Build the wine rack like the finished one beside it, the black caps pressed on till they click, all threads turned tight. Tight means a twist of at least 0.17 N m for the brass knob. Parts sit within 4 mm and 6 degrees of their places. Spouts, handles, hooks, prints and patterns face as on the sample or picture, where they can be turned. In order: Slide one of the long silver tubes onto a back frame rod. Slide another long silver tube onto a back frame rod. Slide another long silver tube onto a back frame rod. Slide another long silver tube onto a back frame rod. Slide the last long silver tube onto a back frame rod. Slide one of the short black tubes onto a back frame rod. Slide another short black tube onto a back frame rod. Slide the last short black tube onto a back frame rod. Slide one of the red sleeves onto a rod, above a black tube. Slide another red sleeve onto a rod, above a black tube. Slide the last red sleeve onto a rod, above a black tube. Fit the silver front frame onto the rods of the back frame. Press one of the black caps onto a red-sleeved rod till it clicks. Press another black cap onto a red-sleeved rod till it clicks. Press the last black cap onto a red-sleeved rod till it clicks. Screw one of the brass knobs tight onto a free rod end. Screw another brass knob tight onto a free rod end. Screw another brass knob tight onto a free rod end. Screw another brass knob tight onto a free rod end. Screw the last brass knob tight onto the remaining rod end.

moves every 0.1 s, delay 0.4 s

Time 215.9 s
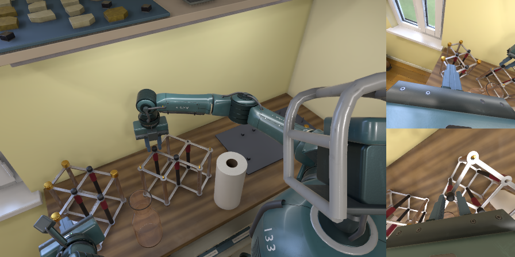C544 R463685417501600500597499526028e536637416 L423651328446550568578500563000e459631216

hold
hold
hold
R500501500
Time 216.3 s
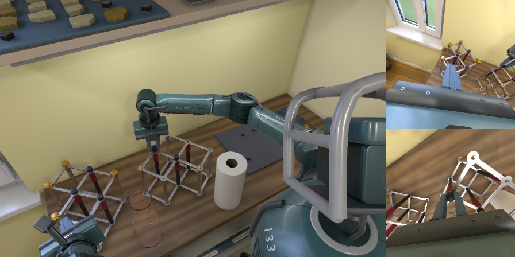C544 R463685417501600500597499526018e536637416 L423651328446550568578500563000e459631216

R500503500
R500506500
R500509500
R500513500
R500517500
R500521500
R500524500
R500523500
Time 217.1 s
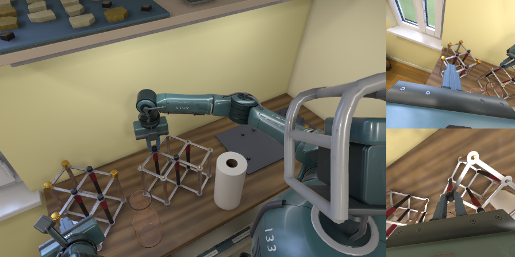C544 R463685417501600501597499525017e536637416 L423651327446550568578500562000e459631216

hold
hold
R500515500
R500509500
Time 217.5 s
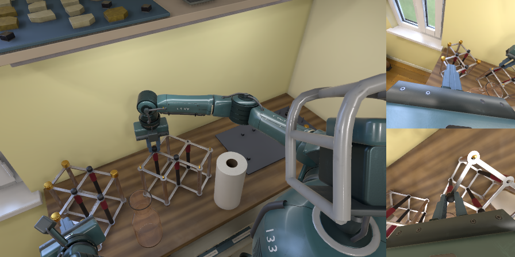C544 R463686417500600501597500525018e536638416 L423650327446549568578500562000e459631216

R500505500
R500502500
R500500500
R500498500
hold
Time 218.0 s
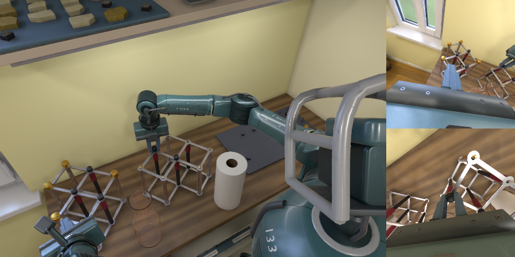C544 R463686417501600501597499526017e536638416 L423651327446550568578500563000e459631216

hold
hold
hold
R500497500
hold
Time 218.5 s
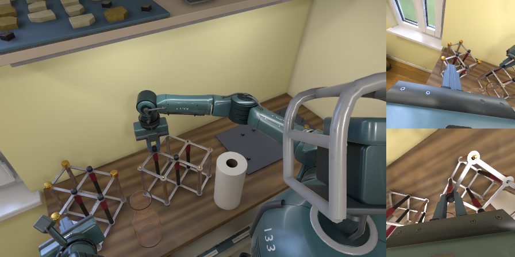C544 R463686417501600500597499526017e536638416 L423651328446550568578500563000e459631216

R500496500
hold
hold
R500496500500500500515
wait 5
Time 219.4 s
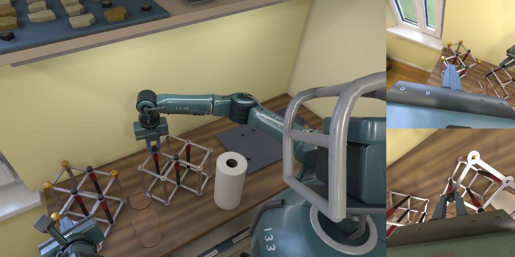C544 R463685418500600501597499525029e536637416 L423651328446550568578500562000e459631216

hold
hold
R500501500
R500503500
hold
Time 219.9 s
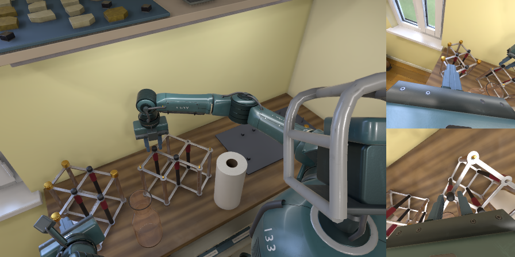C544 R463685418501600500597499525032e536637416 L423651328446550568578500563000e459631216

hold
hold
R503487501
R508476505500501500500
R522476515502503501500
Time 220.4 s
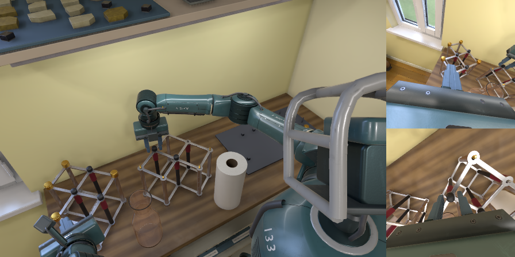C544 R463686418501600500597499526032e536637416 L423651328446550568578500563000e459631216

R536486524503504501500
R545495531503504501500
R546500532503504501500
R546505531504505500500
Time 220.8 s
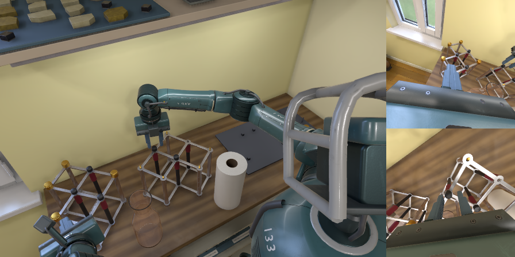C544 R467679420500600501597499524032e540635419 L423651327446550568578500562000e459631216

R546508531504505500500
R546510531504505500500
R546512531504504501500
R546512531504504501500
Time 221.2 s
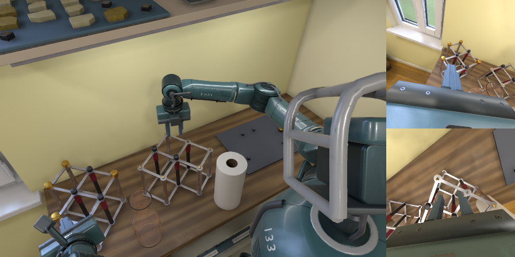C544 R486678432499600507598499518032e560635429 L423651328446550568578500562000e459631216

R546513531503505500500
R546512531503505500500
R546513531504505500500
R546513531504505500500
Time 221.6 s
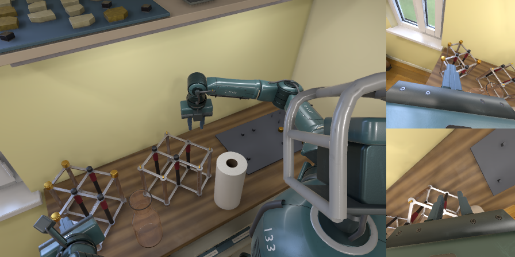C544 R506683444499599513599500511032e580637433 L423651328446550568578500562000e459631216

R545513530504504500500
R546512530504504500500
R546512530504504500500
R546512531504505500500
